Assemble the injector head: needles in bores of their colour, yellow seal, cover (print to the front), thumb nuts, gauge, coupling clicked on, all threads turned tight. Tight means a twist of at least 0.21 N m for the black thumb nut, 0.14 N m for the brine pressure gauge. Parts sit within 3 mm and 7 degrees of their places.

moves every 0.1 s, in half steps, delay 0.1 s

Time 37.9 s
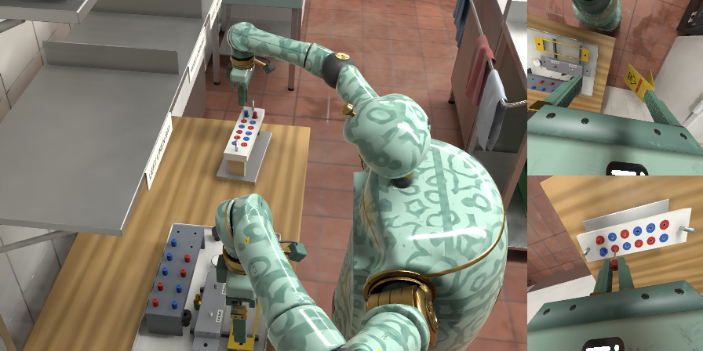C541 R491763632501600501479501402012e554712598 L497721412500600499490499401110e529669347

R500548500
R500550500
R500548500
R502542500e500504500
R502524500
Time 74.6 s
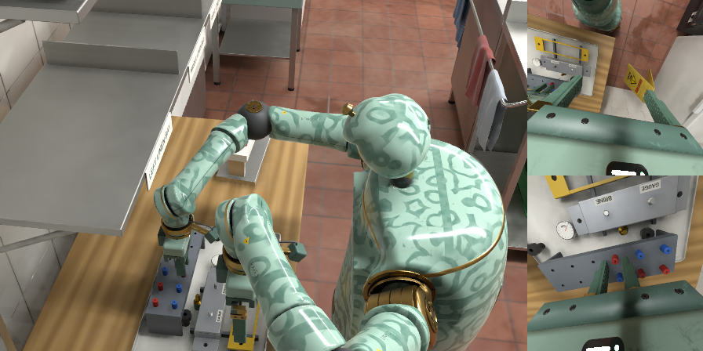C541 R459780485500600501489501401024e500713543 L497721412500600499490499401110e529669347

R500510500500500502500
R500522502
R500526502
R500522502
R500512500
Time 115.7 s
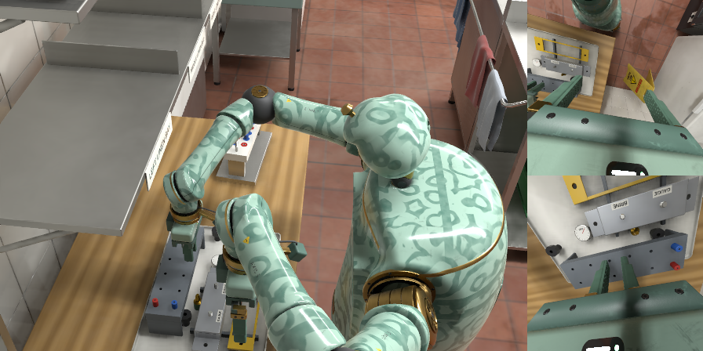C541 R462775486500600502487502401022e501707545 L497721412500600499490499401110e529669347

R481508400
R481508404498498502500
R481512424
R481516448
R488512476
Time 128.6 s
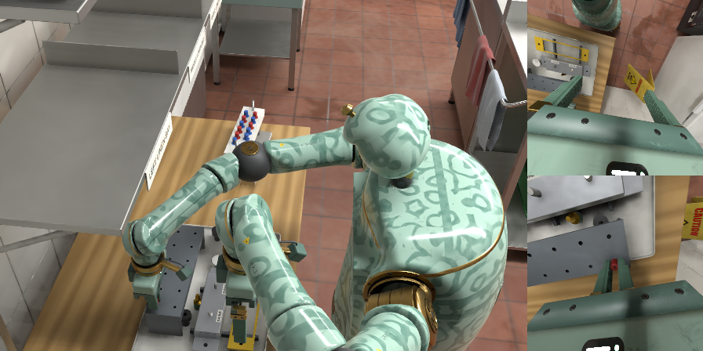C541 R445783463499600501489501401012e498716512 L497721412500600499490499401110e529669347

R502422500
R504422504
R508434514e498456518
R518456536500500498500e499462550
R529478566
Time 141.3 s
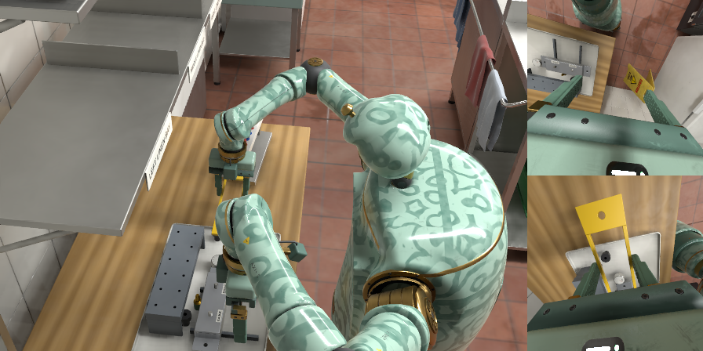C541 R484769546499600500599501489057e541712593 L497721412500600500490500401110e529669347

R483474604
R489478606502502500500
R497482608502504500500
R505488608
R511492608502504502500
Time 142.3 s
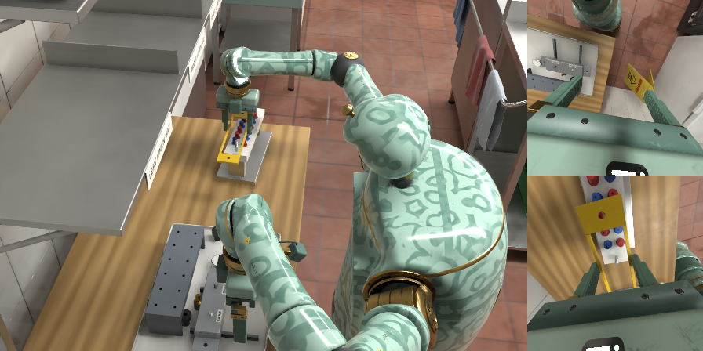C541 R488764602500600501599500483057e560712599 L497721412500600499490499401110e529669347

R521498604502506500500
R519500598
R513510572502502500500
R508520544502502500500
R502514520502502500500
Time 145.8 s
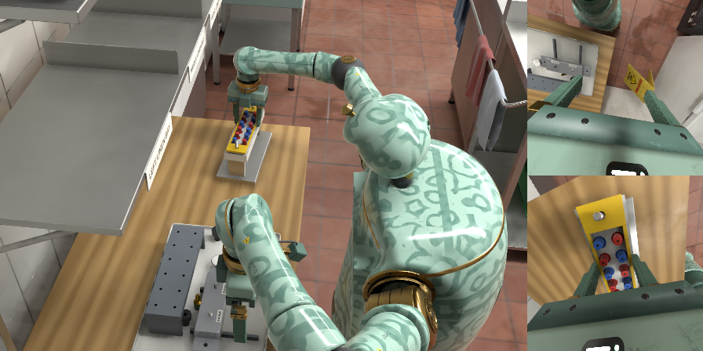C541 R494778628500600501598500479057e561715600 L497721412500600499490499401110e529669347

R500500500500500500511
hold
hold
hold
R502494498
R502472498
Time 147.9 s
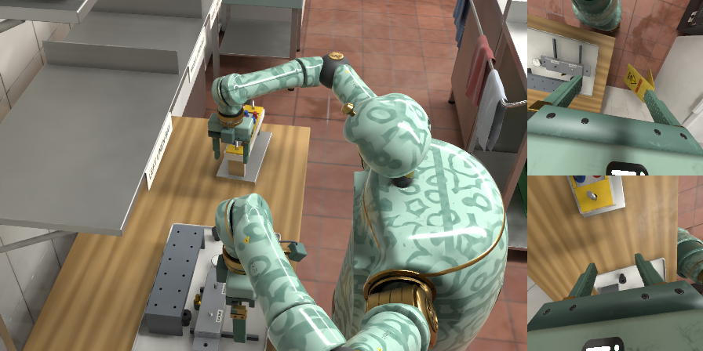C541 R484766563500600501598500480068e548712596 L497721412500600499490499401110e529669347

R495518398
R495516398500496500500
R495516398
R497516396498496500500
R497518396
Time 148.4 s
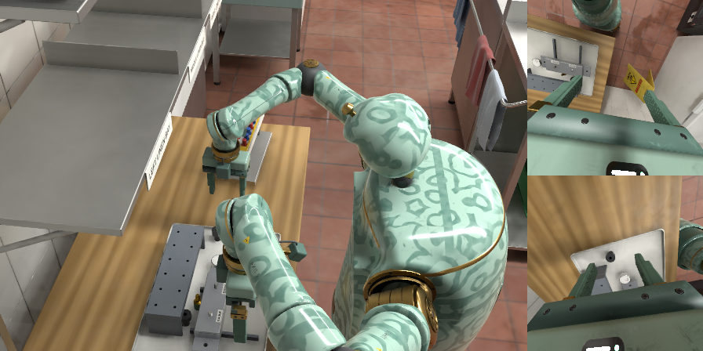C541 R482771535500600501599500484068e532713587 L497721412500600499490499401110e529669347

R495518398498496500500
R495518398
R495516398500496502500
R495516398
R495518400
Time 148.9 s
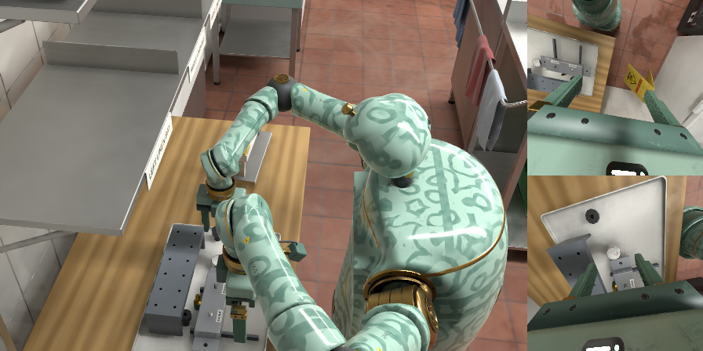C541 R480776509500600501599501487068e517714574 L497721412500600499490499401110e529669347

R493524400498498500500
R493528404
R493528424
R495522448
R496512474
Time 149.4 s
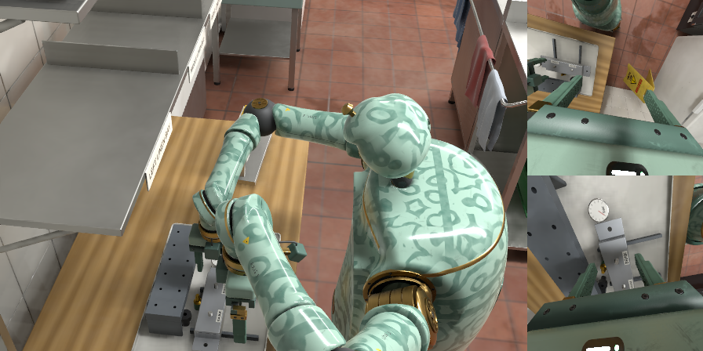C541 R478783485500600501599500488068e504718553 L497721412500600499490499401110e529669347

hold
hold
R502498500
R502502500500498500500
R500520502
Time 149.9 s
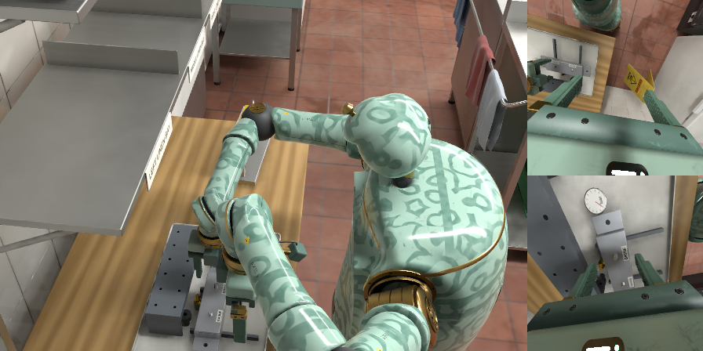C541 R478784482499600500599501488068e503719550 L497721412500600499490499401110e529669347

R500538502500498500500
R500546502
R500544502
R500540500
R500534500
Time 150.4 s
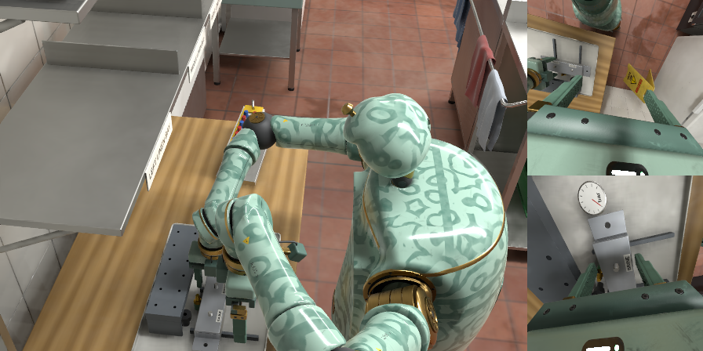C541 R478795483500600500599500489068e504726550 L497721412500600499490499401110e529669347

R500520500
hold
R502498500
hold
hold
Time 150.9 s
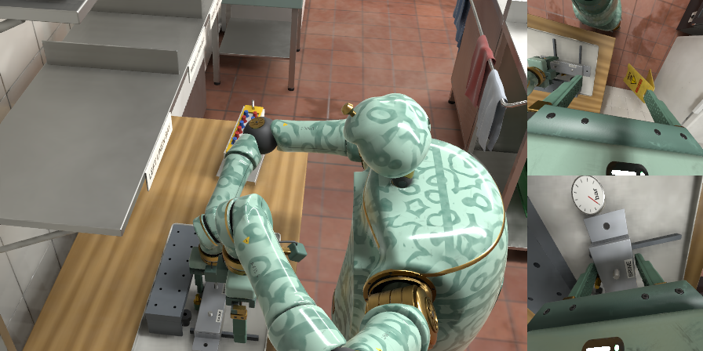C541 R478798483500600500599500489068e504729549 L497721412500600499490499401110e529669347

hold
R500500500500500500477
hold
hold
hold
R502484500
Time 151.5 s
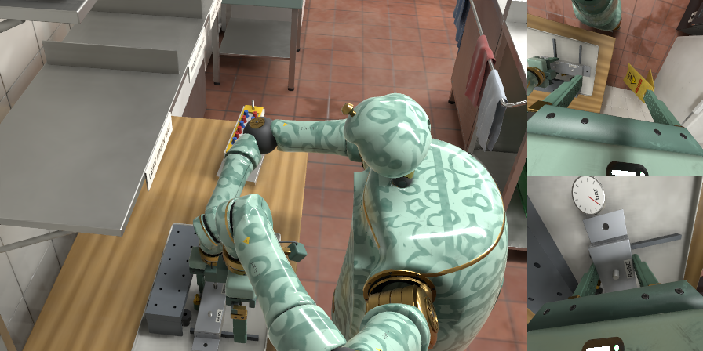C541 R478798483500600500599500489058e504729549 L497721412500600499490499401110e529669347

R502460500
R500434500
R502416502
R502418520
R501434548
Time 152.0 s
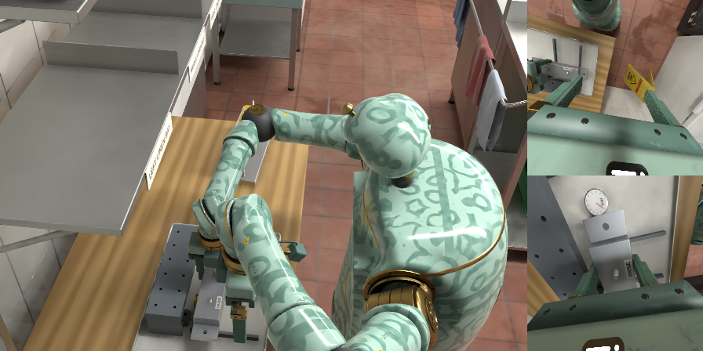C541 R478784484499600501599501489058e503721551 L497721412500600499490499401110e529669347

R503454576
R505468594
R505474602
R503476604
R503476604500500502500
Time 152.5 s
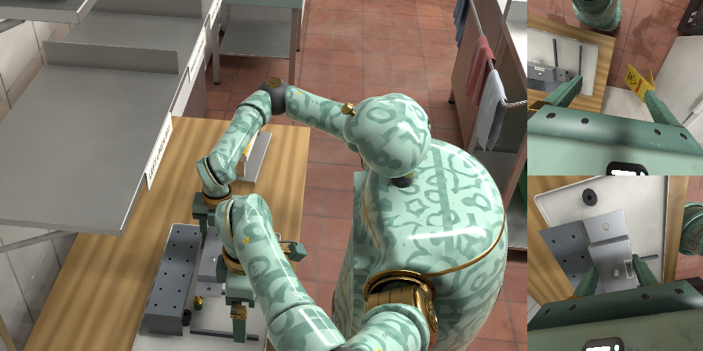C541 R479773509500600500599500489058e515713572 L497721412500600500490500401110e529669347

R503476604
R503476604
R503476604
R503478604
R505478604
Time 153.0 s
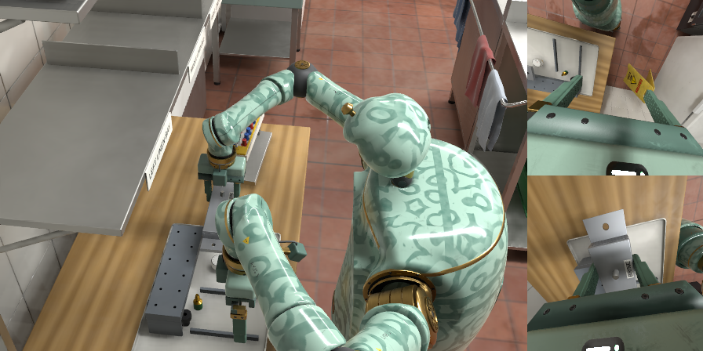C541 R480768535499600501599501490058e529711586 L497721412500600500490500401110e529669347

R505476606
R503476606
R505480604
R509482604
R511484604500504502500
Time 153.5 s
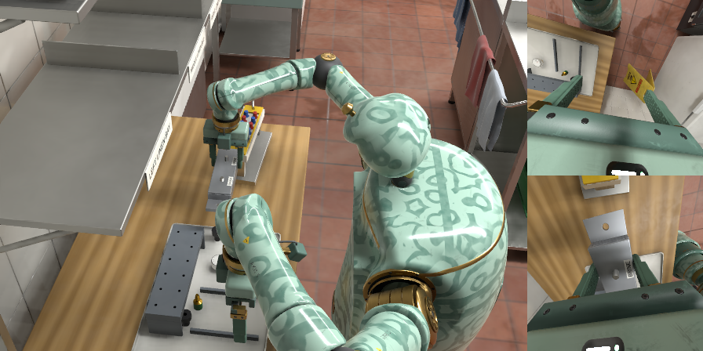C541 R482763564500600501599500490058e546711595 L497721412500600499490500401110e529669347

R513488606
R517492604500504500500
R521494602500506500500
R521496602500506500500
R521496604500506500500
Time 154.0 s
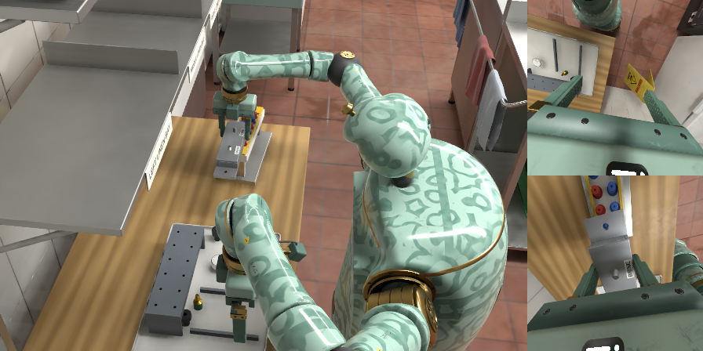C541 R487761595500600501599500485058e560712599 L497721412500600499490499401110e529669347

R521496602500506500500
R521496602502506500500
R521496602502506500500
R519496598
R515502580500504502500
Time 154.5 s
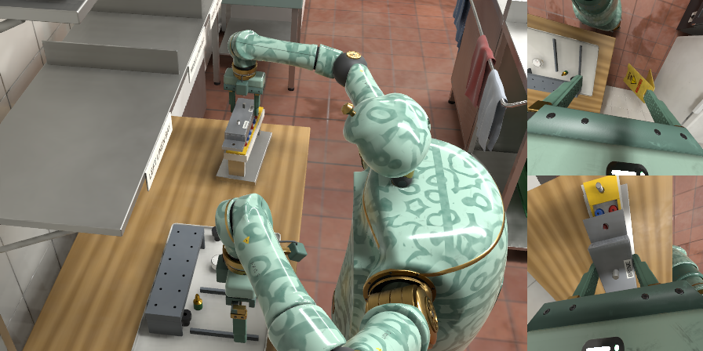C541 R493761623501600501598499481058e561712600 L497721412500600499490499401110e529669347

R511514552
R506516528502502500500
hold
hold
hold
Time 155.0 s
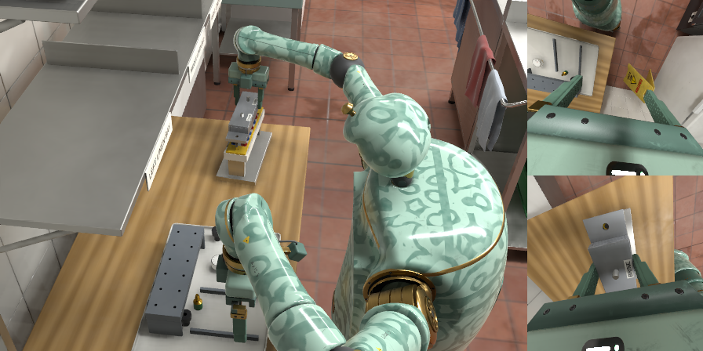C541 R495764631501600502598499479058e560713599 L497721412500600499490499401110e529669347

hold
hold
R502504498498500500500
R502512498
R502518500
R502522500498500500500
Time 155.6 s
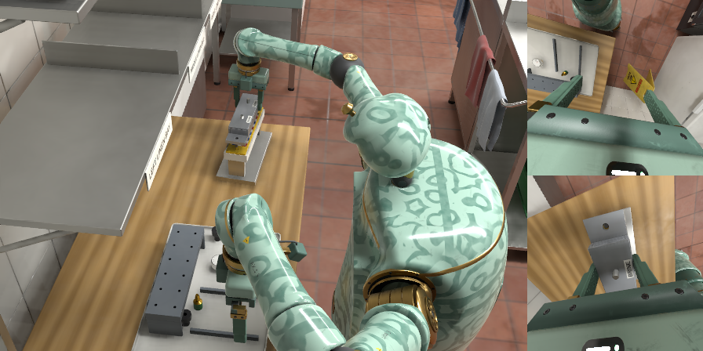C541 R495767631501600501598499479058e560713599 L497721412500600499490499401110e529669347

R500524498
R500520498
R502510498
hold
hold
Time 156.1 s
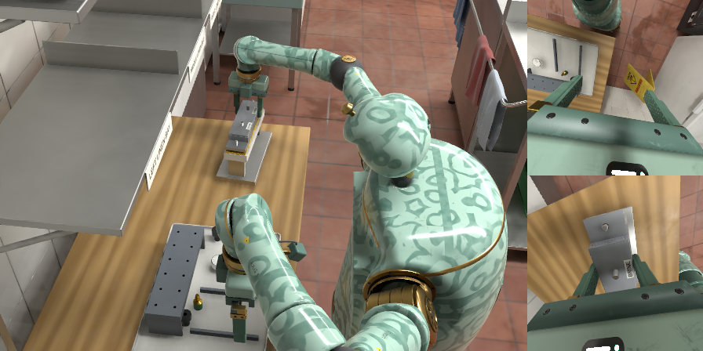C541 R495772631501600501598499479058e560715599 L497721412500600499490499401110e529669347

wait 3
R502494498
hold
R502496498498500502500
hold
hold
R502502500
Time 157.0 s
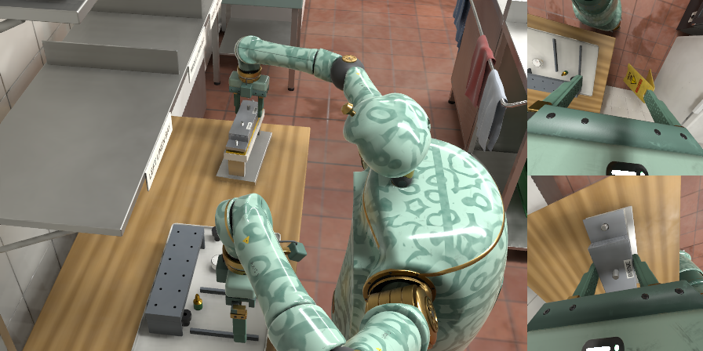C541 R495772631500600501598500479058e561715599 L497721412500600499490499401110e529669347

R502506500
R502504498
hold
hold
hold
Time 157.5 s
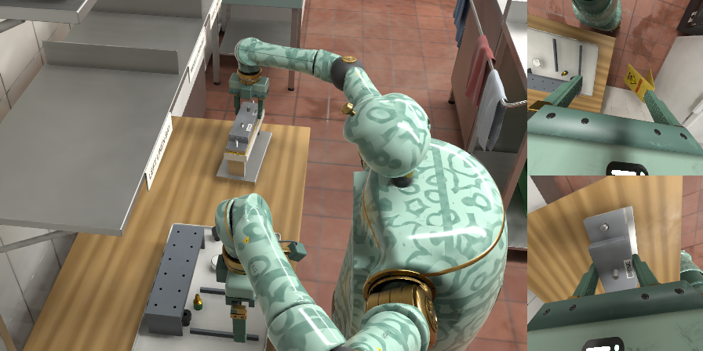C541 R495774631500600501598500479058e561715599 L497721412500600499490499401110e529669347

R502498500500500500512
hold
hold
hold
R500486498
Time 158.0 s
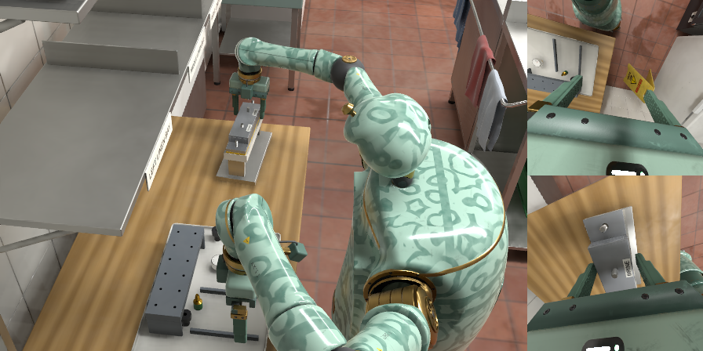C541 R495773631500600501598500479070e561715599 L497721412500600499490499401110e529669347

R500458498
R500442488
R496440468
R489456440500500498500e506482502
R483478414
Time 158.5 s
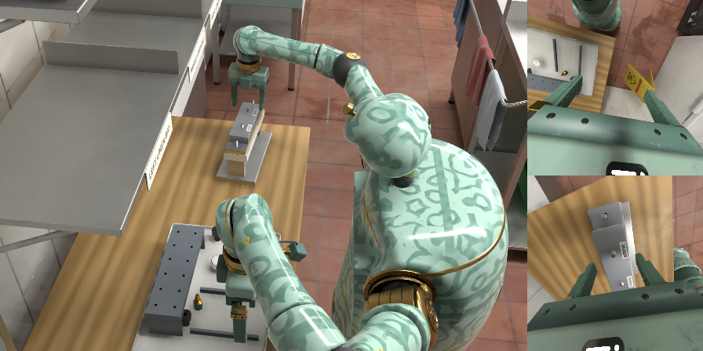C541 R494761624500600501598500479070e562712600 L497721412500600499490499401110e529669347

R481492398
R481498394
R481500394498504500500
R481504392498510498500
R483510398498518498497
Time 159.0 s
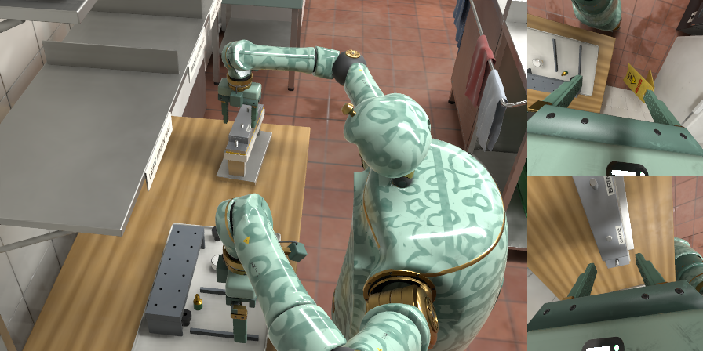C541 R488760596501600502597500475070e560711599 L497721412500600499490499401110e529669347

R485514410498530500500
R487516424498536500497
R491518438498536500500
R493518446498536500500
R495516450498536500500
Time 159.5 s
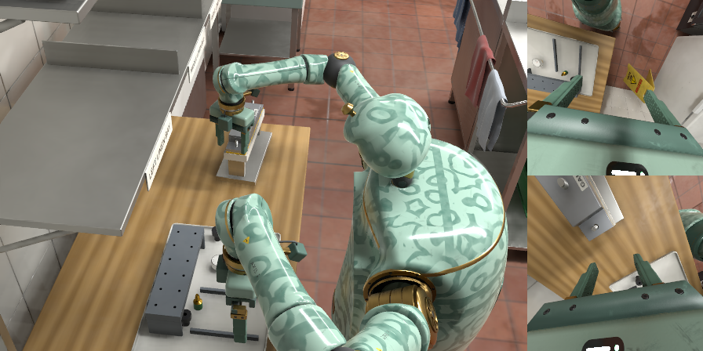C541 R484764576500600501584500446064e553712598 L497721412500600499490499401110e529669347

R495516452498538500495
R495516452498538500500e476494492
R493516454500536500500
R493516452500536500500
R495516452500536500495
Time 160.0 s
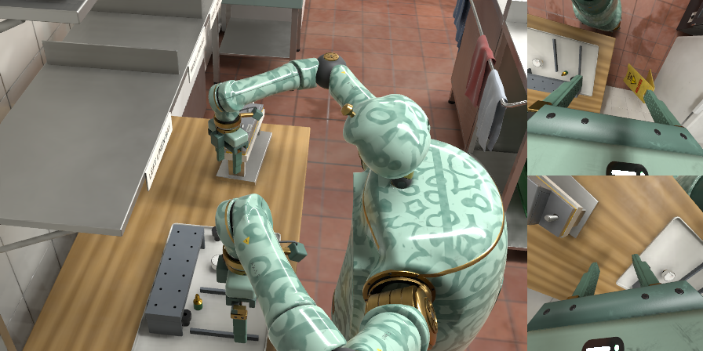C541 R482769563500600501560501420059e547711595 L497721412500600499490499401110e529669347

R495516454500536502500
R495516452498536502497
R495518452498538500500
R495518452500538500500
R493516452500536500500
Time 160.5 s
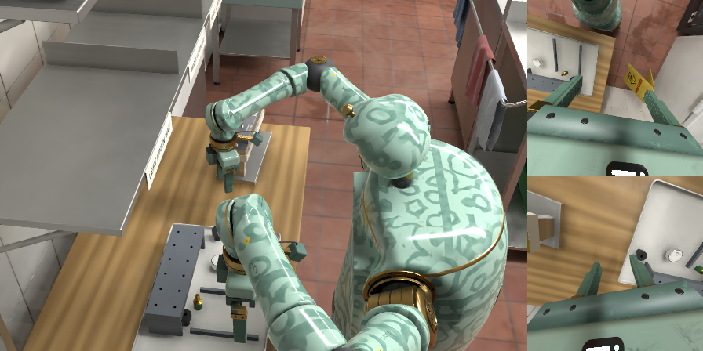C541 R480774551500600501532501405051e541711593 L497721412500600499490499401110e529669347

R493520448500536500495
R489528438500536500500
R485532438500528500500
R483532448498514500500
R488524464498504502500
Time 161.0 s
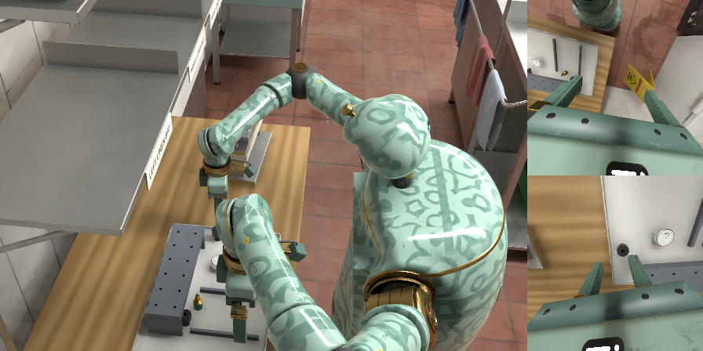C541 R476781536500600502503502400046e529713586 L497721412500600499490499401110e529669347

hold
hold
R502498500500500500500
hold
hold
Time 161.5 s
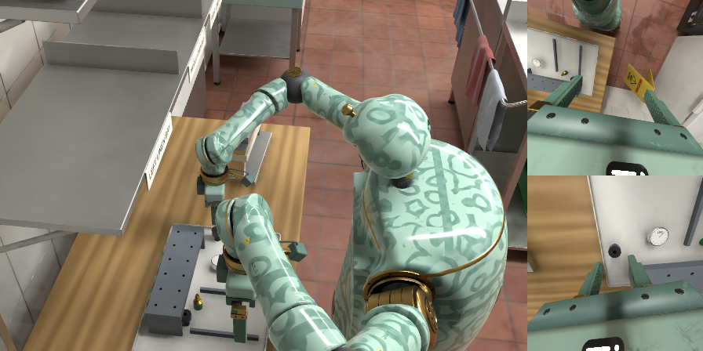C541 R475783532499600501502501400046e526714583 L497721412500600499490499401110e529669347

hold
hold
R500500504
hold
hold
hold
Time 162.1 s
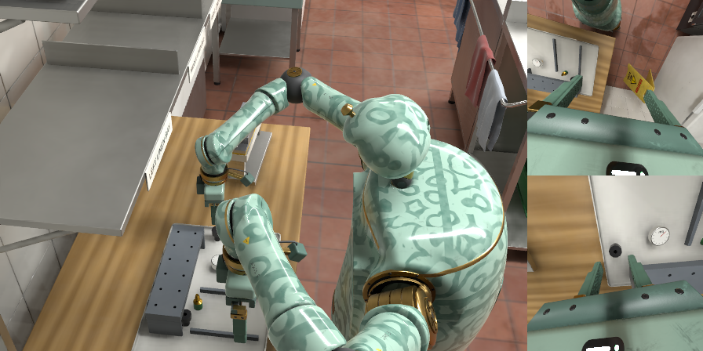C541 R475783533499600501502501400046e526714583 L497721412500600499490499401110e529669347

R502522498
R502544498
R500552500
R500548500
R500542500
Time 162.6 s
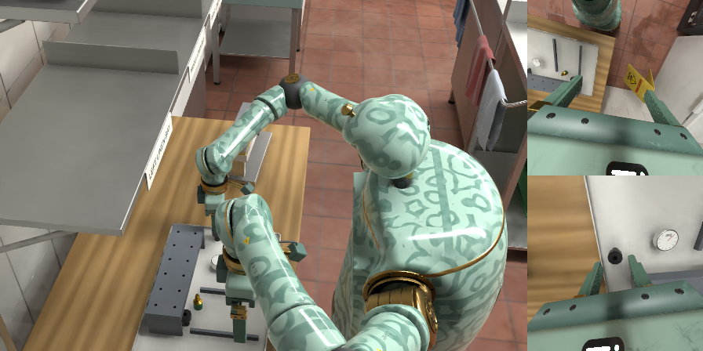C541 R475794533500600501502501400046e525720582 L497721412500600499490499401110e529669347

R500534500
R500520500500502500500
hold
hold
R502498500
R502498500500500502470
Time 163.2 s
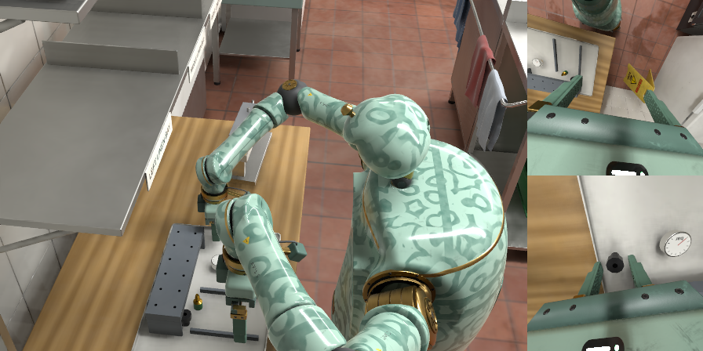C541 R475799533500600501501501400046e525722581 L497721412500600499490499401110e529669347

hold
R500500500500500500500
hold
R500496500
R500474500
